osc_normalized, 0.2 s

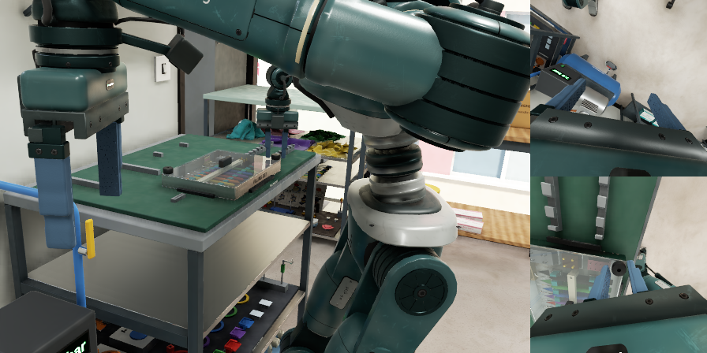R 185 -433 904, -1 0 -100, -100 -2 1, 31. L 360 478 1089, 0 0 -100, 0 100 0, 110. Base. Camera 203 885 1251, 1 -95 -30, -100 -2 4

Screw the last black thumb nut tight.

[0.006, 0.005, -0.002, 0.014, -0.002, 0.707, 0.44, 0.000, 0.000, 0.000, 0.000, 0.000, 0.000, -1.00, 0.000, 0.000, 0.000]
